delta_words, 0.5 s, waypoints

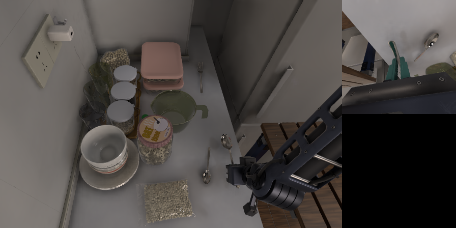R 242 613 254, -4 85 52, -100 0 -8, 9. Camera 657, 5 80 60, 100 -6 0

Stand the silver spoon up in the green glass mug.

R left 115 up 143 away 45 tipnear 12 cw 18 tipleft 15 close 9
